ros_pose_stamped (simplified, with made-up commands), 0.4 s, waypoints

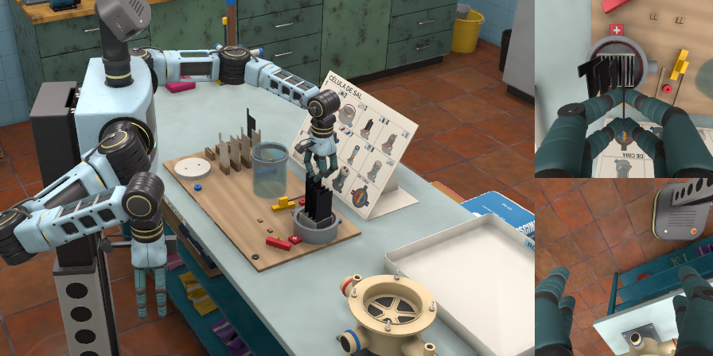R 131 -490 319, 0 0 -100, 0 100 0, 112, tips 19 -66 131, 19 66 131, -19 66 131, -19 -66 131. L 564 94 193, -1 1 -100, -52 86 1, 0, tips 19 6 130, 19 -6 130, -19 -6 130, -19 4 130. Base. Camera 248 -1570 1248, 8 84 -53, 100 -10 0
right_pose: {position: {x: 0.1314, y: -0.4899, z: 0.3186}, orientation: {x: 0.000, y: -1.000, z: -0.001, w: 0.001}}
right_gripper: {position: 0.1117}
right_thumb: {thumb_x: 0.0186, thumb_y: -0.0659, thumb_z: 0.1311}
right_index: {index_x: 0.0186, index_y: 0.0657, index_z: 0.1312}
right_middle: {middle_x: -0.0186, middle_y: 0.0657, middle_z: 0.1312}
right_ring: {ring_x: -0.0186, ring_y: -0.0658, ring_z: 0.1312}
left_pose: {position: {x: 0.5638, y: 0.0938, z: 0.1932}, orientation: {x: 0.268, y: -0.963, z: -0.004, w: 0.002}}
left_gripper: {position: 0.0000}
left_thumb: {thumb_x: 0.0187, thumb_y: 0.0056, thumb_z: 0.1301}
left_index: {index_x: 0.0186, index_y: -0.0059, index_z: 0.1304}
left_middle: {middle_x: -0.0186, middle_y: -0.0055, middle_z: 0.1302}
left_ring: {ring_x: -0.0186, ring_y: 0.0042, ring_z: 0.1303}
base: {forward: 0.0000, left: 0.0000, turn_left: 0.000}

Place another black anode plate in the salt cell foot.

right_pose: {position: {x: 0.1319, y: -0.4900, z: 0.3185}, orientation: {x: 0.000, y: -1.000, z: -0.001, w: 0.001}}
right_thumb: {thumb_x: 0.0186, thumb_y: -0.0658, thumb_z: 0.1312}
right_ring: {ring_x: -0.0186, ring_y: -0.0657, ring_z: 0.1312}
left_pose: {position: {x: 0.5656, y: 0.0917, z: 0.1912}, orientation: {x: 0.267, y: -0.964, z: 0.000, w: 0.003}}
left_thumb: {thumb_x: 0.0187, thumb_y: -0.0148, thumb_z: 0.1181}
left_index: {index_x: 0.0186, index_y: 0.0256, index_z: 0.1090}
left_middle: {middle_x: -0.0186, middle_y: 0.0241, middle_z: 0.1092}
left_ring: {ring_x: -0.0186, ring_y: -0.0254, ring_z: 0.1084}
base: {forward: -0.0001, left: -0.0002, turn_left: 0.000}
